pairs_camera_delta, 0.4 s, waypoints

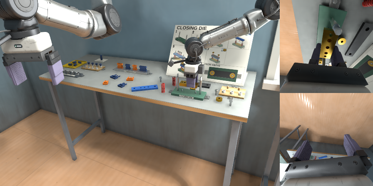R -249 -37 512, 8 88 47, -98 0 18, 94. L 246 -47 985, 8 88 47, 48 -44 75, 32. Base. Camera 1304, -8 -88 -47

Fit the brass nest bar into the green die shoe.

R: position x=+0 y=+0 z=+0 | L: position x=+2 y=+19 z=+10 rotation rx=+0.2 ry=+0.6 rz=-0.1 grip=-30 | base forward=+0 left=+0 turn_left=+0.0
